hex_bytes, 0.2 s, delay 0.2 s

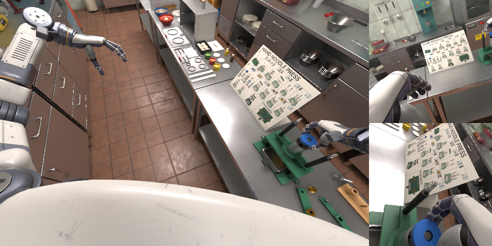R 497 511 242, -1 100 -1, 15 1 99, 47, tips 15 15 124, 24 76 125, 7 78 125, -10 43 56, -22 42 51. L -290 359 500, 39 90 -21, -84 26 -47, 90, tips 15 6 124, 20 -99 125, 4 -99 125, -12 -99 121, -28 -99 105. Base. Head 9 58. Camera 1502, 0 85 53, 100 0 0

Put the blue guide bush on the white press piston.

7FF80183B800800800A998008008008008008008008008008008008008008008008008008008008008000F7800800800800800800800800800800800800800800800800800800800800
